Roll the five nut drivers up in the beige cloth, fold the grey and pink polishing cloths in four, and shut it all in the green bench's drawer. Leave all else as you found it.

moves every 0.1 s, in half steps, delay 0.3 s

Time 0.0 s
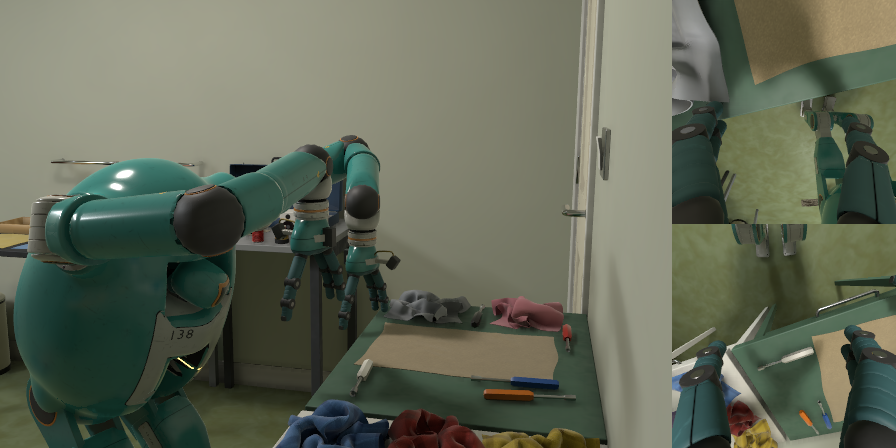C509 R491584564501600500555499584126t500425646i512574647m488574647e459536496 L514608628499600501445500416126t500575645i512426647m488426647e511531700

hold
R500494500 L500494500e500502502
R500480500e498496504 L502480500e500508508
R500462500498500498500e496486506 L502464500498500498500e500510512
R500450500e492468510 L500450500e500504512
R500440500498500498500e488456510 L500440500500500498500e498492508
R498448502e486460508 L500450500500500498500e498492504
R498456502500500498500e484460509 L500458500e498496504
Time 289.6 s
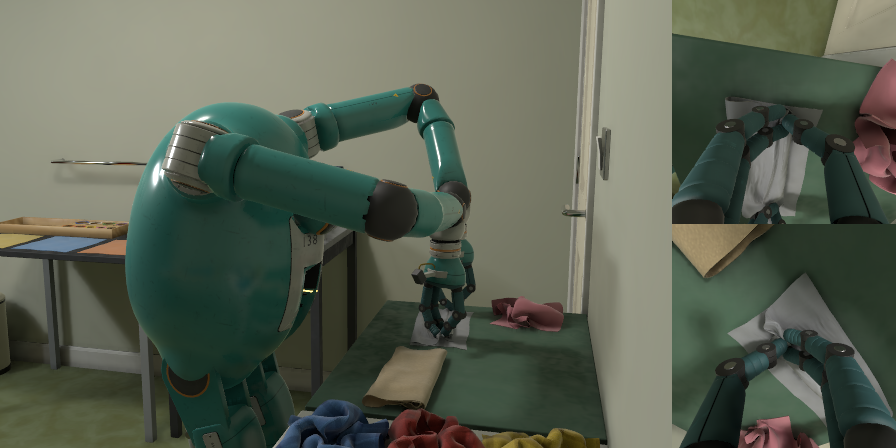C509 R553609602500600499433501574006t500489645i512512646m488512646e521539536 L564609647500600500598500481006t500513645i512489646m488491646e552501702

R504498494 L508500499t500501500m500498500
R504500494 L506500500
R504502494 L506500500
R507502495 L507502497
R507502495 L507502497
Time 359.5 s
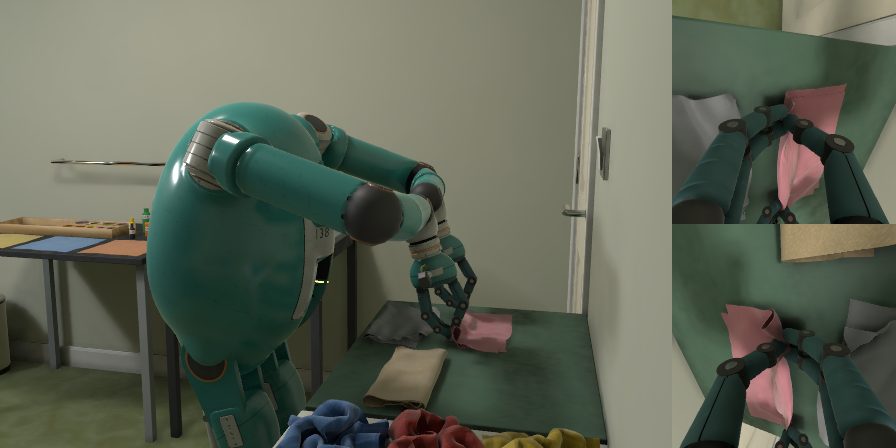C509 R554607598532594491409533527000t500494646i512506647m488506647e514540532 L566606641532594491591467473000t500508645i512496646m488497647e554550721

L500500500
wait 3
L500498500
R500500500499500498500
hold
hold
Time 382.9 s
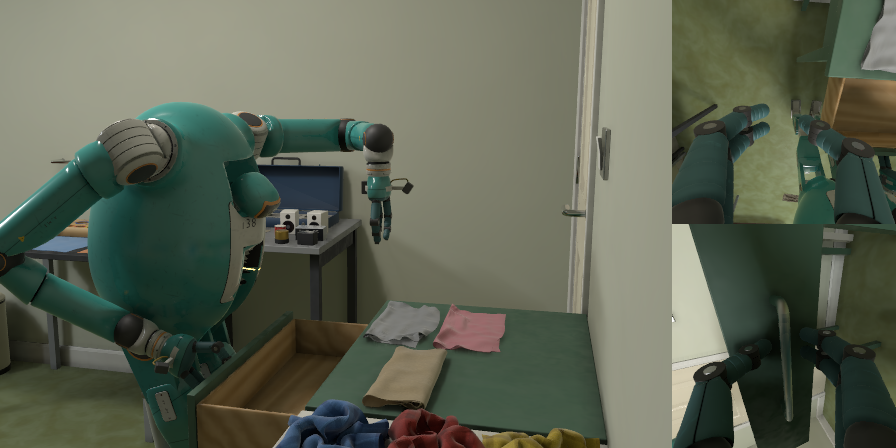C509 R446635611591533474468594510030t500478645i512525647m488525647e338570606 L527580699501600500473500404032t500525646i512476647m488476647e510523771

Re515512445
Rt500490503e525516426
R511498496498500501500e532518423
Rt500489502e541520424
Rt500489502e546520426
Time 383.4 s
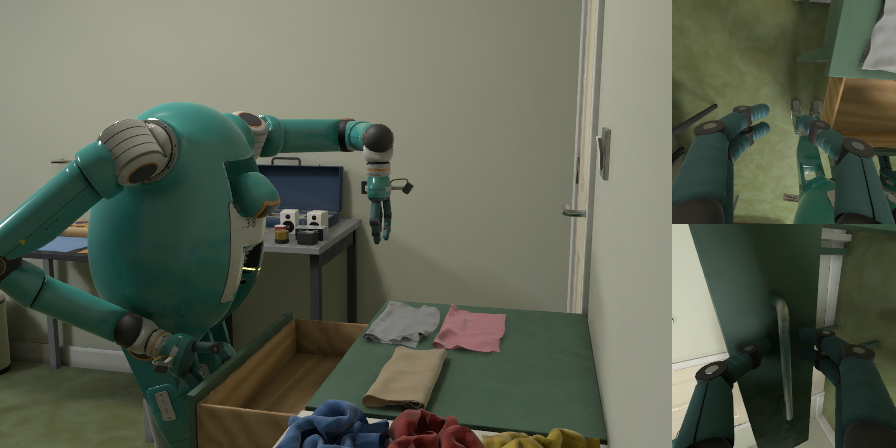C509 R446635611590534474467594510029t500478645i512524647m488524646e339571600 L527580699501600500473500404032t500525646i512476647m488476647e510523771

Re553520426
Rt500488502e558518428
Rt500488502e561518435
R513498495498500501500t500488502e568518437
Rt500487502e571518444
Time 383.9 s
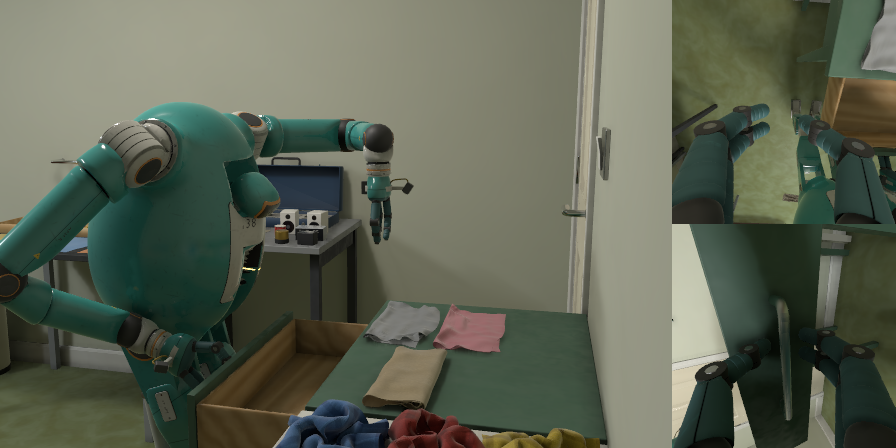C509 R446635611590534474467594510030t500477645i512524647m488524646e352576577 L527580699501600500473500404032t500525646i512476647m488476647e510523771

Re573516450
R512498493t500487502e577516455
Re578514459
Re581514466
Re583514472
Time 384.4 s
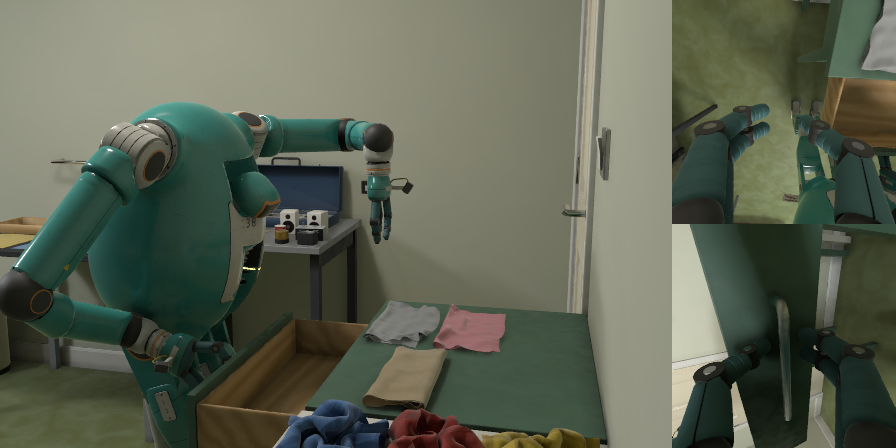C509 R446635611590535475467594510031t500476645i512524647m488524646e370580563 L527580699501600500473500404032t500525646i512476647m488476647e510523771

R503496497499500498500t500488503e562510482 L502502499
R480496504e513504499 L507504495
R461494509497500497500 L510502492
R452492510497500497500t500501500 L509502490
R464482506498502494500t500508498 L511500489
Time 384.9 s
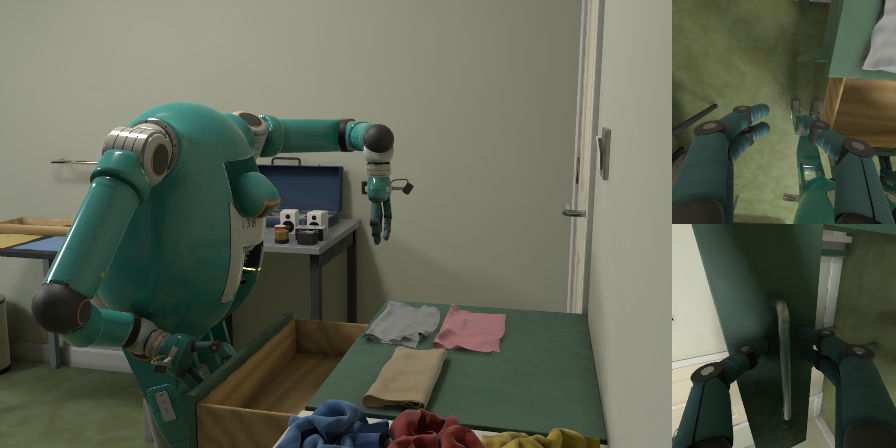C509 R444634611591534475468594510039t500468647i512524647m488524646e384582558 L528580698501600500473500404032t500525646i512476647m488476647e510523770

R481468497498502494500t500510498 L513500489
R494454491497500493500 L515500488
R500444489496498491500 L516500487
R505440490498500490500e501482480 L516500485
R511434489498500490500 L518500485
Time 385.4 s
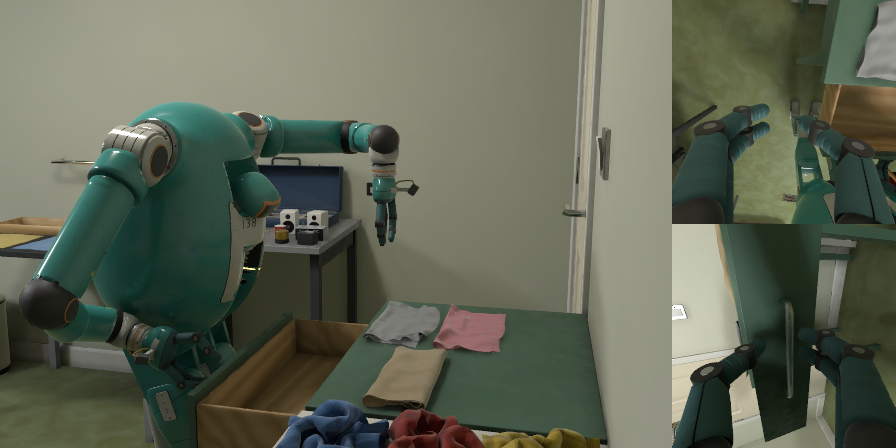C509 R437627611592529473472596508033t500473646i512524647m488524646e378580558 L531581695501600500473500404032t500525646i512476647m488476647e512524767

R516432487496500491500 L519500484
R521432488496500491500 L521500483
R535442484 L521500481
R560464479e536488471 L522500479
R582484474501500502500e554494473 L524500480
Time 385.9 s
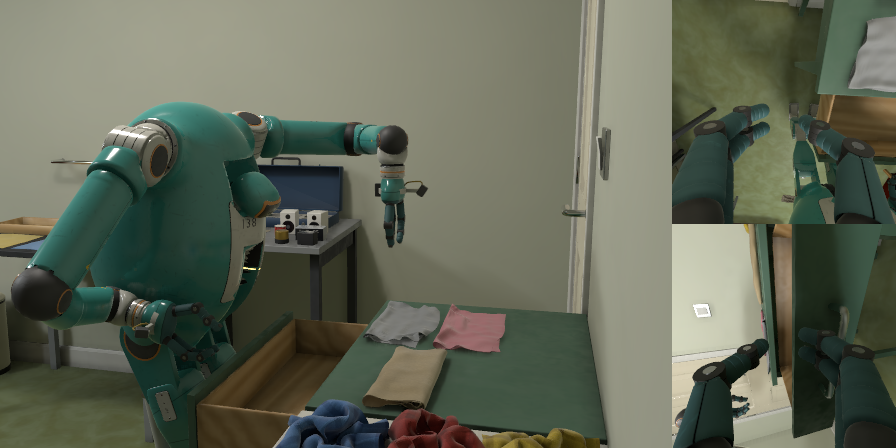C509 R440609608594521473480598505032t500474646i512524647m488524646e378574553 L536581691501600500473500404032t500525646i512476647m488476647e515526762

R593492470501500504500e558492473 L526502479
R597492468502500506500e561490474 L525500477
R595492469502500506500e561488476 L525500477
R598490470502500506500e564486477 L525500477
R597488468502500506500e563482480 L526498479500500500500
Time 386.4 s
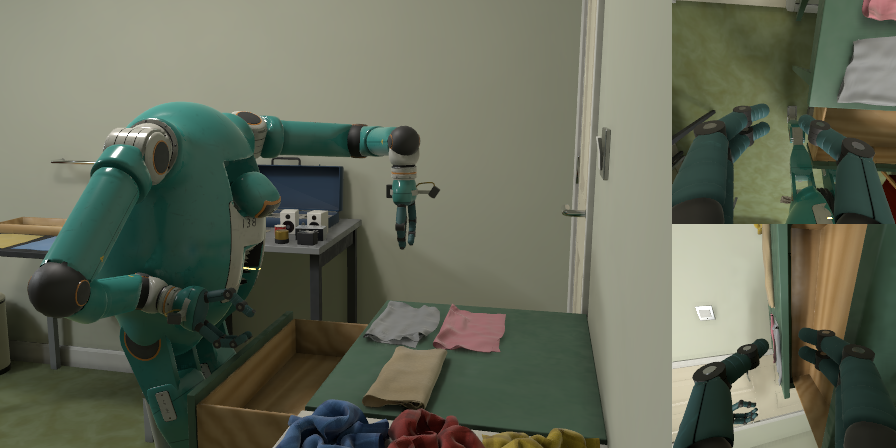C509 R461604601594522473478597506032t500474646i512524647m488524646e391572546 L543581685500600500473500404032t500525646i512476647m488476647e518527755

R596488471504500509500e566478481 L525502477
R598482475505500517500e574470480 L525502477
R597476479508502525500e581464481 L525500477
R595474484511502532500e586456484 L525500477
R594474487511500534500e589450487 L525500477
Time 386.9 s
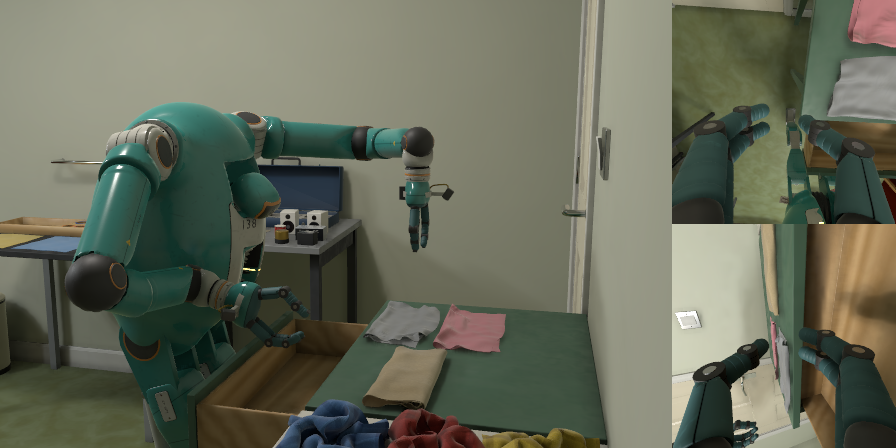C509 R488601593591531474470595508032t500474646i512524647m488524646e409566540 L550581679500600500473500404032t500525646i512476647m488476647e521527748

R588474489511502534500 L525502477
R572480498513506534500 L521504477500502500500
R548480513516512530500 L515498473
R525486527515516528500 L505504468500500500500
R518490529515518526500e574492531 L500506466501500502500
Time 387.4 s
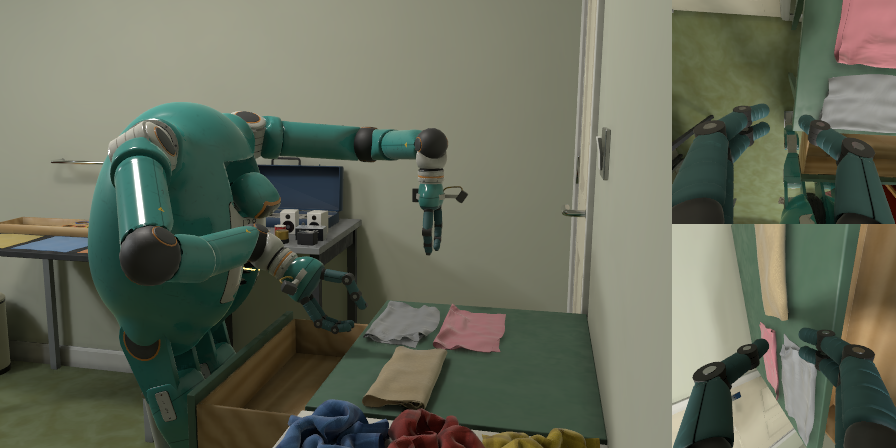C509 R512595590578558476444581517032t500474646i512524647m488524646e432555538 L557582673500600500472500404032t500525646i512476647m488476647e523527739

R518490529515520526500e571488533 L498504467
R520488529515520526500e563494535 L498504467
R520488529515520526500 L498504467500500500500
R519490527515520526500 L496506467501500502500
R519488527515518526500e554486535 L497504465501500502500
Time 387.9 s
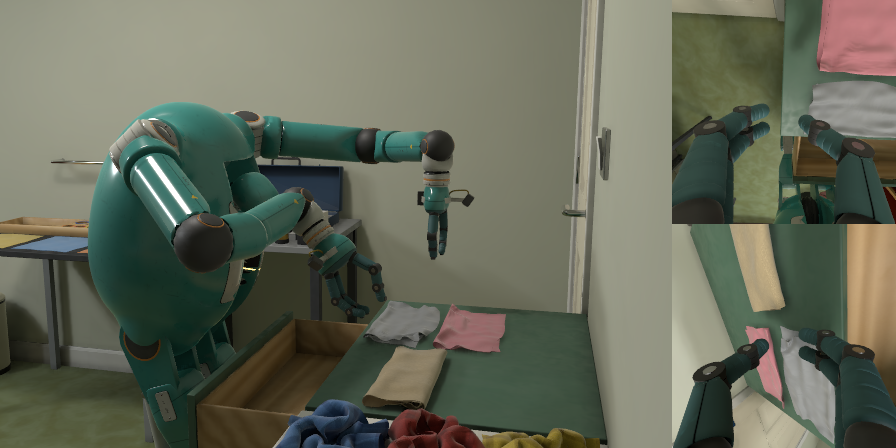C509 R518592598556579474431561538032t500474646i512524647m488524646e451553546 L557583664499600500472500404032t500525646i512476647m488476647e524528730

R522488528515518526500e551484536 L497504465
R520488529514520525500e545492538 L498506467501500502500
R515490528514522520500 L498504467
R512498525514524514500 L495506465
R509502524513528506500e521494522 L497504465500500500500
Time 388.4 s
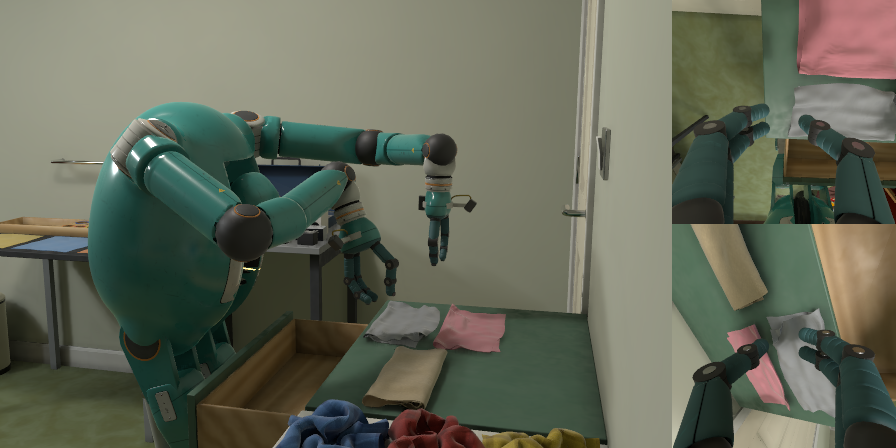C509 R523589605530593478427537558032t500474646i512524647m488524646e465550557 L556584655497600501472500404032t500525646i512476647m488476647e525528721

R502506523511532500500e518486512 L498504467501500502500
R501506523510534498500e514484509 L498504467
R502508523511534500500e514486509 L496506467
R502506523511534500500e513486510 L494506468500500500500
R501508523510534498500e512486508 L492512469501498502500
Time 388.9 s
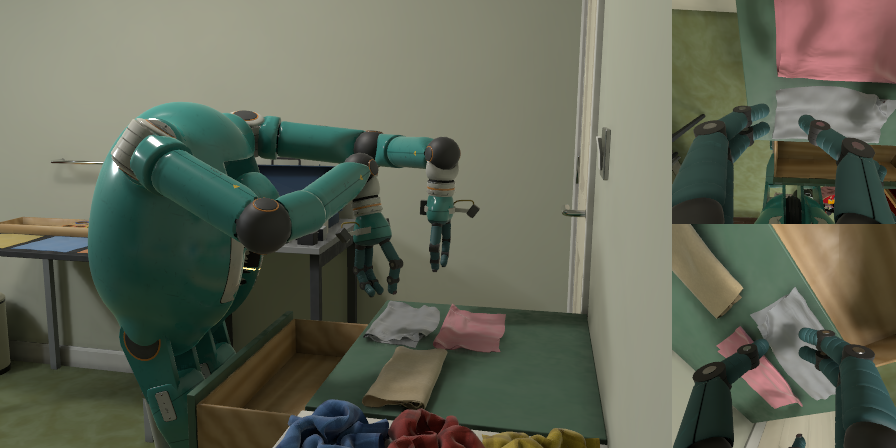C509 R524590612519597483445525579032t500474646i512524647m488524646e471549562 L555586646495600502472500404032t500525646i512476647m488476647e524529710

R501506523510532498500e512486508 L490512469
R502508523511532500500e512486508 L487514473501500502500
R502508523511532500500e511484506 L488514475
R502506521510530498500e510482505 L490512474499500503500
R501506519508528499500e508488505 L490512474
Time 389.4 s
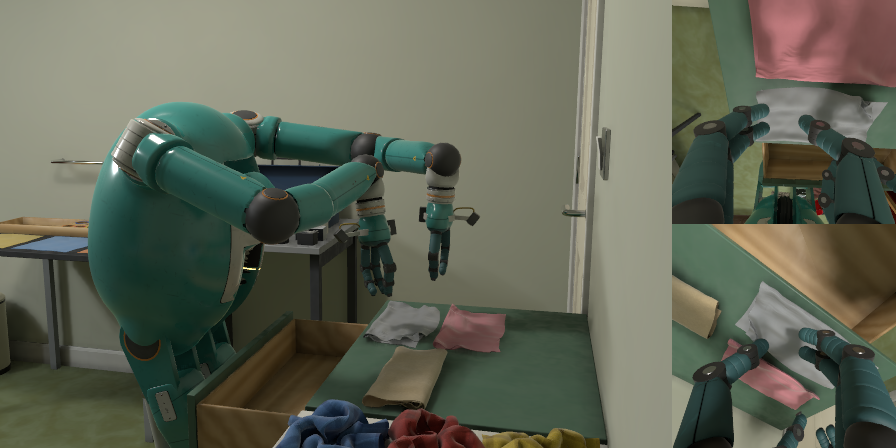C509 R524592619514598487472516595032t500474646i512524647m488524646e475545565 L553589637494600502472501404032t500525646i512476647m488476647e522530702

R500506517508526499500e506500509 L491510476501500502500
R503504518508526499500 L491510478
R502506516509524501500 L490510480501500502500
R500506517506522500500 L493510481
R500504515506520500500 L493510481
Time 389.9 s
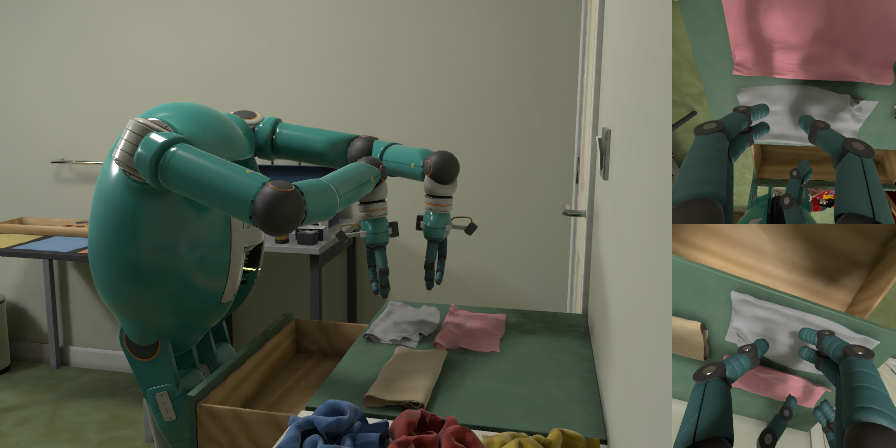C509 R525594624512599492498509600032t500474646i512524647m488524646e476543567 L550592631492600503472500404032t500525646i512476647m488476647e519531694

R501504513506520500500 L493508483501500502500
R501504513506518500500 L492508486
R500504511506516500500 L493506488
R502504510504514499500 L495506487
R501504508504512499500 L496506489
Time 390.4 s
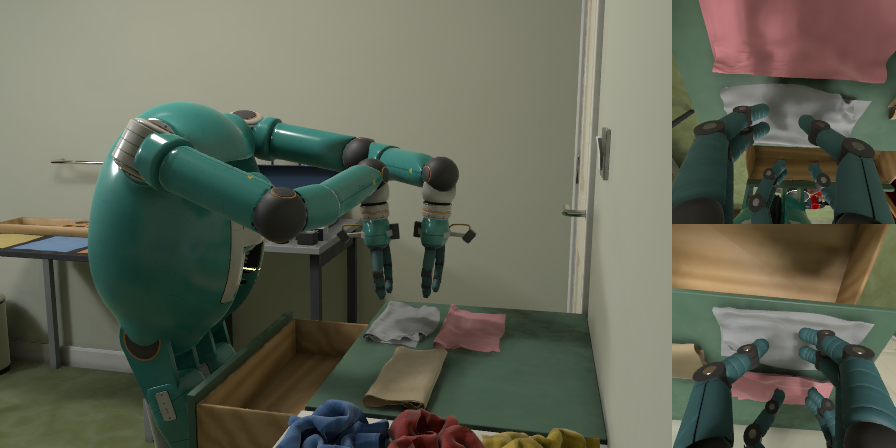C509 R525595628511599495516503599032t500474646i512524647m488524646e477546569 L548594626490599503472500404032t500525646i512476647m488476647e517531689

R500502506503510501500 L496504491
hold
hold
hold
hold
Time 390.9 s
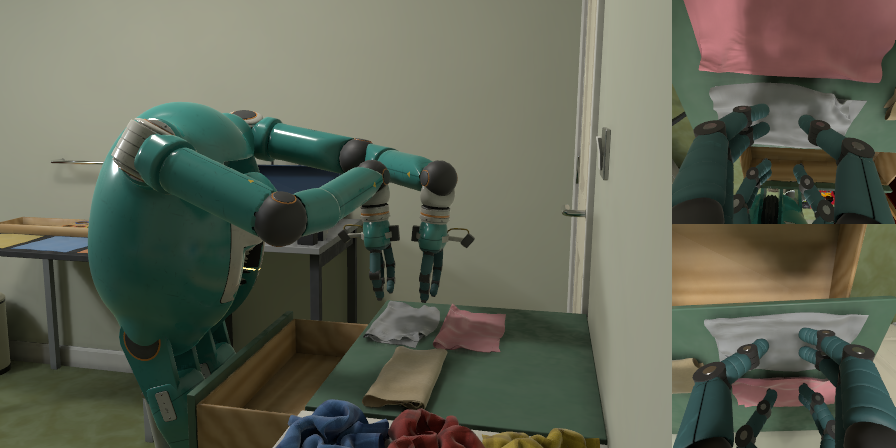C509 R525596630510599498527499596032t500474646i512524647m488524646e477548570 L547595623490599503472500404032t500525646i512476647m488476647e515532686

hold
R500498500 L500498500
R500496500
L502498499
hold
L500498500
hold
R502504499 L500504500
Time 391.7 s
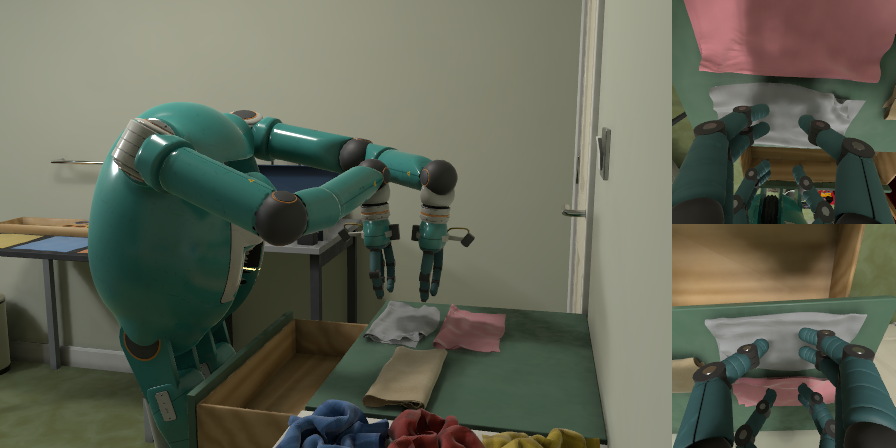C509 R525595630510599498527499596032t500474646i512524647m488524646e477548570 L547595623490599503472500404032t500525646i512476647m488476647e515532685

R502512499500502500500 L500512500501502502500
R503522501500504500500 L497520499501504502500
R504528500500504500500 L497526499500504500500
R506530498500504500500 L499530498500504500500
R506528498499506498500 L499530498500504500500
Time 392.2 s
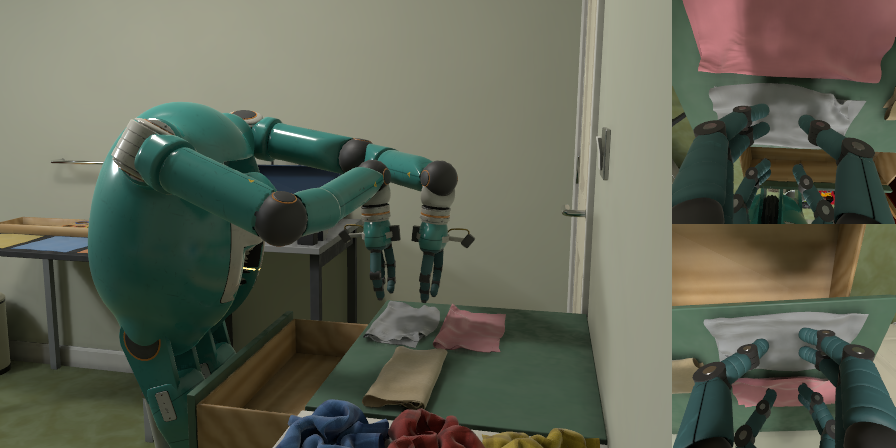C509 R525596630510599498528499596032t500474646i512524647m488524646e477548570 L547596623490599503472500404032t500525646i512476647m488476647e515532685

R506528498499506498500 L497528499500504500500
R504530499500504500500 L497528499500506500500
R504528500500504500500 L499526498
R504522500 L499522498500504500500
R502512499500502500500 L499512498
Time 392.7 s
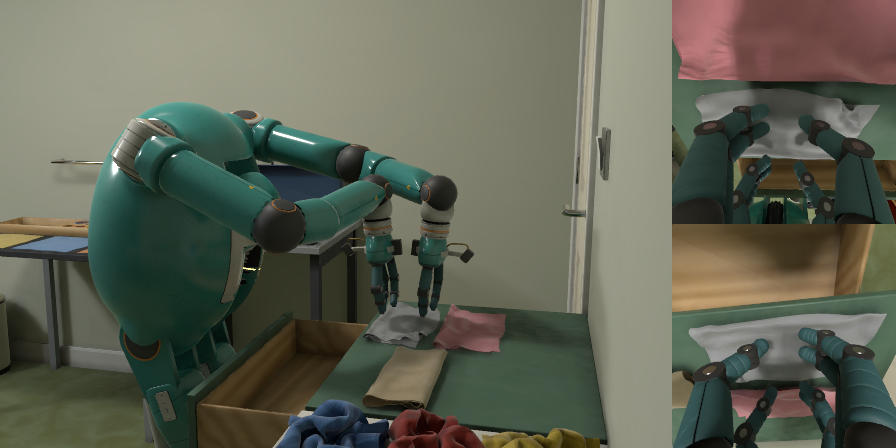C509 R527605630510599497533500595032t500474646i512524647m488524646e476552572 L547604623490599504468500405032t500525646i512476647m488476647e512536683

R500506500
L500502500
R500500500
hold
R500500500
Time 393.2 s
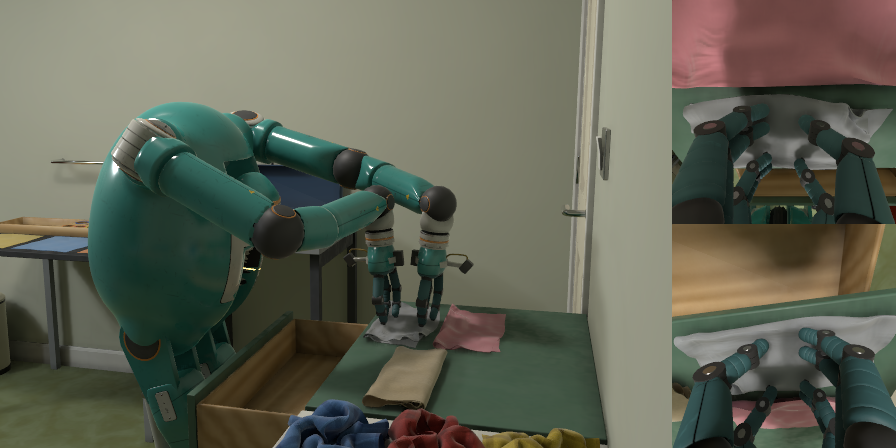C509 R527609630510599497534500594032t500474646i512524647m488524646e475554573 L546608623490599504465500406032t500525646i512476647m488476647e511538681

R500504500 L500502500
R500506500 L498504501
R500506500 L498506501
R502506499 L500506500
R502506499 L500506500
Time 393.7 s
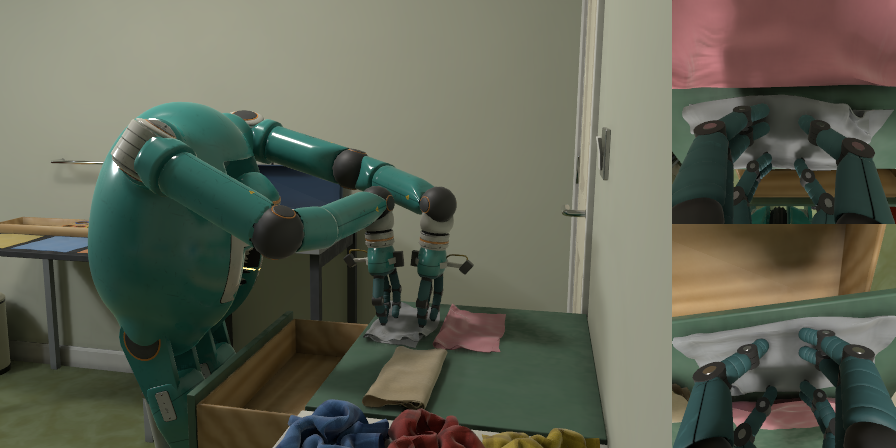C509 R527609630510599497534500594032t500474646i512524647m488524646e475554573 L546609623490599504465500406032t500525646i512476647m488476647e511538681

R499506498 L500506500
R499506498 L500504500
Rt500501500 L500504500
Ri500501501
hold
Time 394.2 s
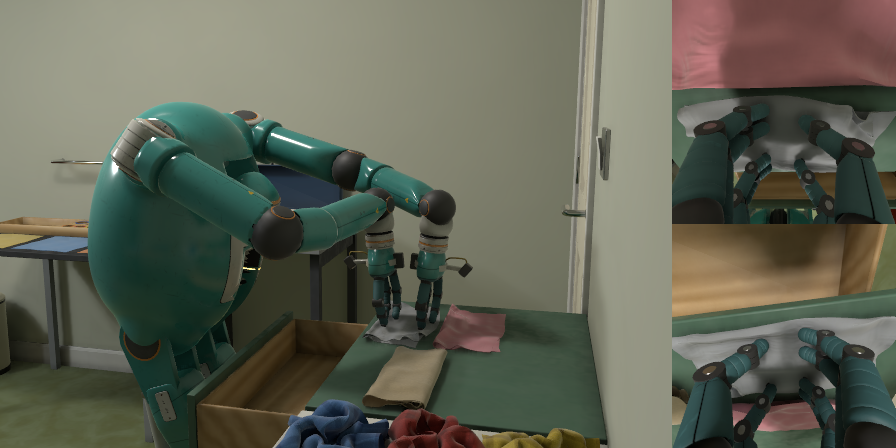C509 R527610630510599497534499594032t500475646i512523646m488524646e475554573 L546610623490599504465500406032t500525646i512476646m488476647e511538681

hold
Rt500506500i500497501m500496501 Lt500495500i500504500m500506500
Rt500505500i500496501
Rt500505500 Lt500495500
Rt500505500i500495500m500494500 Lt500495500i500504501m500506500
R499504496t500505500i500495500m500494499 Lt500495500i500504501m500506500
Rt500505500m500494499 Lt500495500i500504500m500506500
Rt500505500i500496501m500494500 Lt500495500i500505500m500506500
R501506497t500505500i500496500m500495500 Lt500495500i500505500m500506500
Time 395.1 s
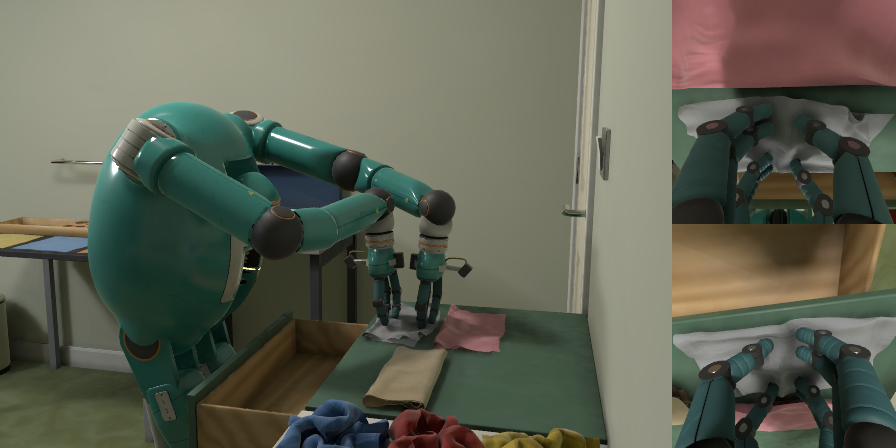C509 R528610630510599497534499594021t500481646i512520646m488519647e475555573 L546610623490599504465500406021t500519645i512480646m488483647e511539681

Rt500505500i500496500m500495500 L500502500t500495500i500505500m500506500
R499504498t500505500i500495500m500495500 Lt500495500i500505500m500506500
Rt500505500m500495500 L500504500t500495500i500505500m500506499
Rt500505500i500496501m500495500 Lt500495500i500505500m500506499
R500506500t500506500i500496501m500494500 Lt500495500i500505500m500506499
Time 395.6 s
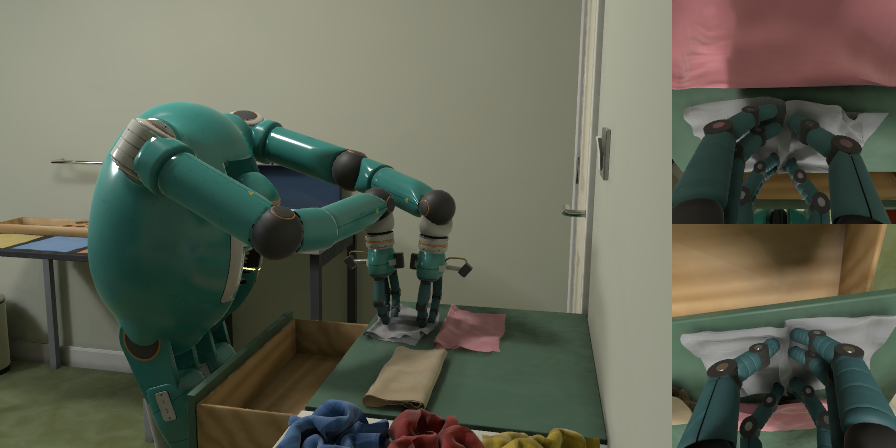C509 R528610630510599497534499594007t500488646i512514646m488511647e475554573 L546610623490599504465500406007t500512646i512485646m488492647e511539681

Rt500506499i500495500m500494499 Lt500494500i500505500m500505500
Rt500502499i500494500m500493499 Lt500499500i500505500
Ri500493500m500492499 Lt500499499i500506500
R499506496t500507498i500497499m500495498 Li500506500
Rt500513495i500494497m500492496 Li500507500
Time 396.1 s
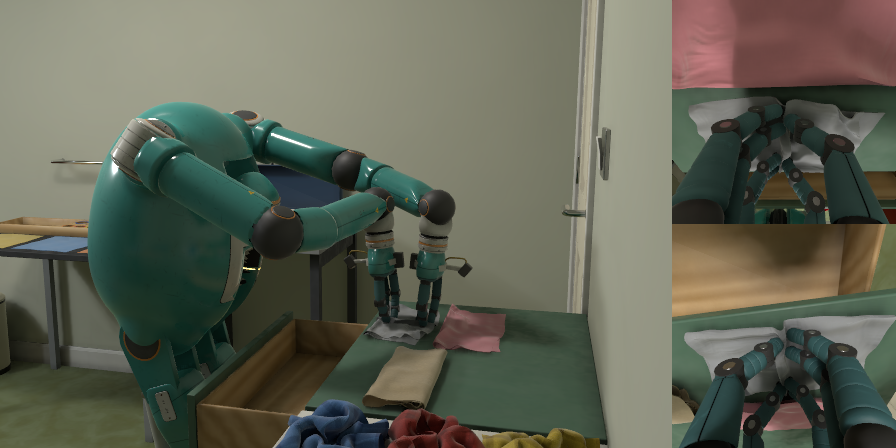C509 R528610630511599497534499594001t500491647i512510647m488508648e475554573 L546610623490599504465500406000t500508647i512491647m488496648e511538681

Rt500518492i500490495m500489494 Lt500496499i500502499
R499506498t500518492i500489495m500487494 Lt500491496i500505497m500507497
Rt500517492 L500504500t500486494i500508496m500511495
Lt500484493i500511495m500513494
Lt500485493
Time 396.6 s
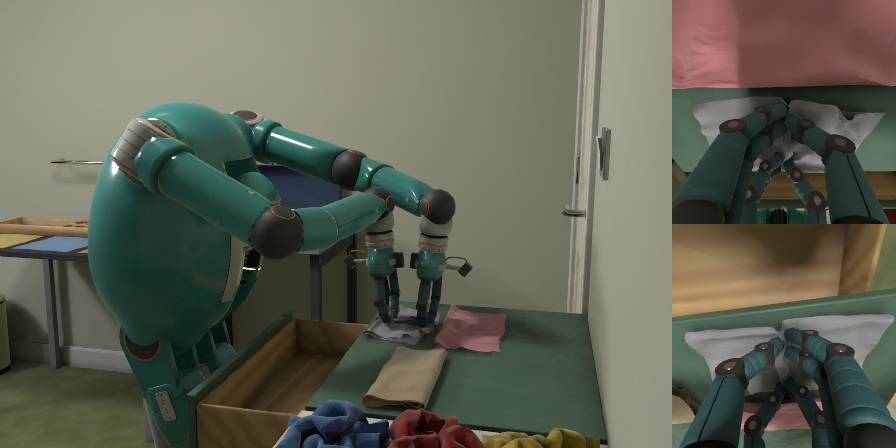C509 R527610630510599497534499594000t500492647i512508647m488507648e475554573 L546610623490599504465500406000t500510647i512495647m488497648e511538681

L502504499
hold
hold
hold
R499506498
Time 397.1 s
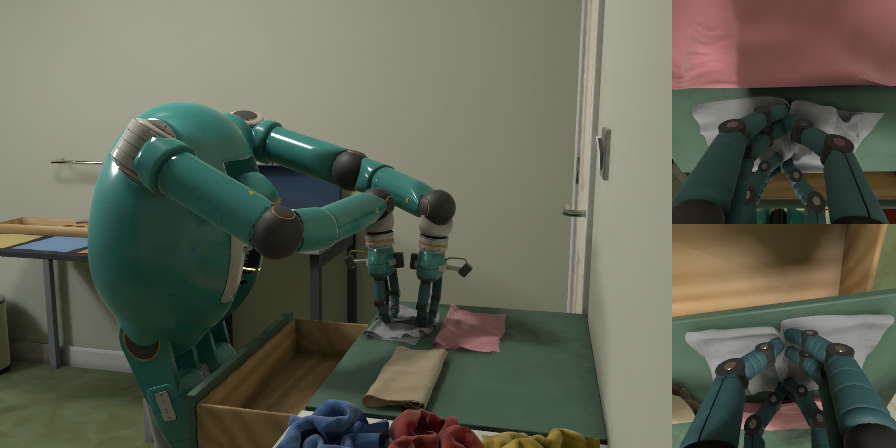C509 R527610630511599497534499594000t500492647i512508647m488507648e475554573 L546610623490599504465500406000t500508646i512496647m488498648e511538681

R499508498 L501506502
hold
R500506500
hold
hold
R499508498
L502504499
R499506498
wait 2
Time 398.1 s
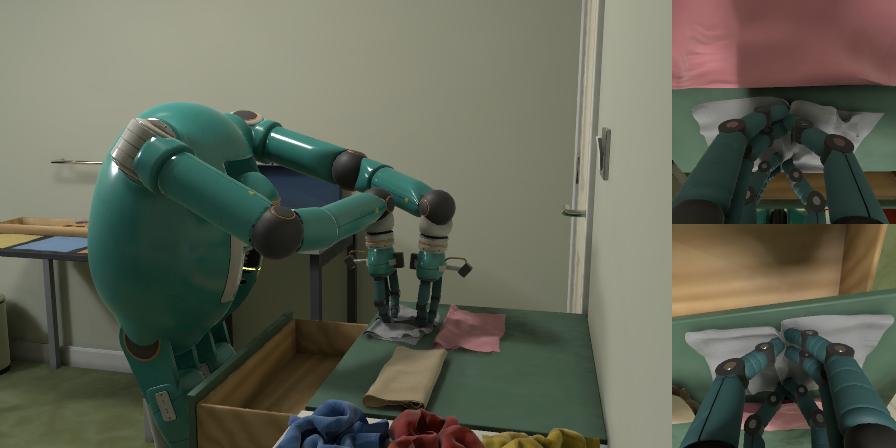C509 R528610630511599497534499594000t500492647i512508647m488507648e475554573 L546610623490599504465500406000t500508646i512496647m488498648e511538681

R499498498 L501496502
R499490498 L501488502
R500480500 L501478502500498500500
R498470501 L498470501
R496466501500498500500 L498466501500498500500
